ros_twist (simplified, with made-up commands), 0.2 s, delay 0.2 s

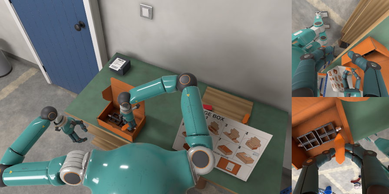R 376 75 119, 0 -1 -100, -74 -67 1, 21, tips 0 -20 145, 12 18 146, -12 17 146. L 304 307 130, 1 -50 -87, 100 0 2, 36, tips 0 27 146, 12 -26 146, -12 -26 146. Base. Camera -242 -19 1161, 62 0 -79, 1 -100 1

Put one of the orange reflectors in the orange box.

right_twist: {linear: {x: 0.012, y: 0.003, z: -0.004}, angular: {x: 0.00, y: 0.00, z: 0.00}}
right_gripper: {position: 0.006}
right_thumb: {thumb_x: 0.000, thumb_y: 0.000, thumb_z: 0.000}
right_index: {index_x: 0.000, index_y: 0.000, index_z: 0.000}
right_middle: {middle_x: 0.000, middle_y: 0.000, middle_z: 0.000}
left_twist: {linear: {x: 0.000, y: 0.000, z: 0.000}, angular: {x: 0.00, y: 0.00, z: 0.00}}
left_gripper: {position: 0.036}
left_thumb: {thumb_x: 0.000, thumb_y: 0.000, thumb_z: 0.000}
left_index: {index_x: 0.000, index_y: 0.000, index_z: 0.000}
left_middle: {middle_x: 0.000, middle_y: 0.000, middle_z: 0.000}
cmd_vel: {linear: {x: 0.000, y: 0.000}, angular: {z: 0.00}}
